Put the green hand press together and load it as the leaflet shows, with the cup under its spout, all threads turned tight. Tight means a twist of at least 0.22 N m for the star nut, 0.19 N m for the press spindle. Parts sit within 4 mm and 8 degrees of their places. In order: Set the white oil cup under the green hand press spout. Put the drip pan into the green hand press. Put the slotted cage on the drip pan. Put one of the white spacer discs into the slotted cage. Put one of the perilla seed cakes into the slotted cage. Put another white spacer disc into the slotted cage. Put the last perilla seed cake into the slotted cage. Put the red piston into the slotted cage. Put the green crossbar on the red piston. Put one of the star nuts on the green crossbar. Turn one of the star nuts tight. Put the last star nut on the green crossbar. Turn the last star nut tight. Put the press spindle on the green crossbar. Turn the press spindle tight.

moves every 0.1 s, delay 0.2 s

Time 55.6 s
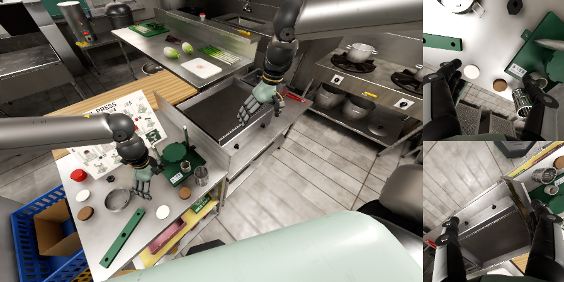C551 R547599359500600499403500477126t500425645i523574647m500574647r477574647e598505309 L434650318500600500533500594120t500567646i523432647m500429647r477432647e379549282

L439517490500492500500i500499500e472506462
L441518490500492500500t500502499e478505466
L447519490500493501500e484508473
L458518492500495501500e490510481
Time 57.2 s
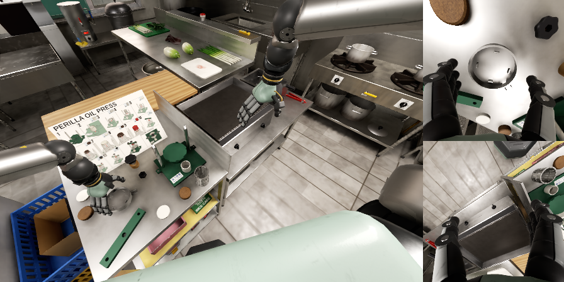C551 R547599359500600499403500477126t500425645i523574647m500574647r477574647e598505309 L394667312500600500515500599126t500572645i523429647m500428647r477429647e363555259

L501501499
L501508499501497501500t500496500i500503500m500503500r500503500
L501516499501495501500i500504500m500504500r500504500
L501516499t500498500i500501500m500502500r500501500
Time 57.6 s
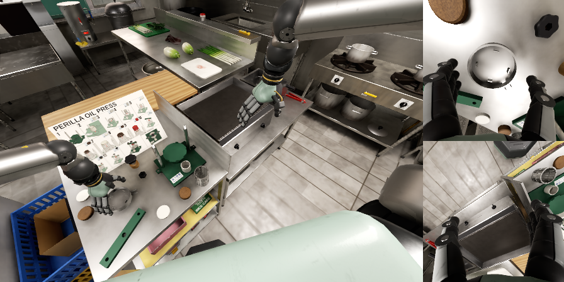C551 R547599359500600499403500477126t500425645i523574647m500574647r477574647e598505309 L394668312500600500514500599125t500572645i523430647m500429647r477430647e364555260

L500512499500499500500t500495501i500502500m500501500r500502500
L500508499t500501500i500501500r500501500
L501504498t500497500i500505500m500504500r500505500
Lt500495500i500507500m500507500r500507500
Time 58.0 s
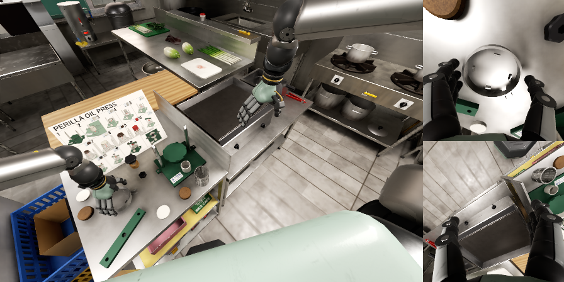C551 R547599359500600499403500477126t500425645i523574647m500574647r477574647e598505309 L394674312499600500511500599118t500568645i523433647m500432647r477433647e365559261

Lt500491500i500509500m500510500r500509500
Lt500490500i500510500m500510500r500510500
Li500510500m500498500r500510500
Lt500503500i500499500m500497500r500504500
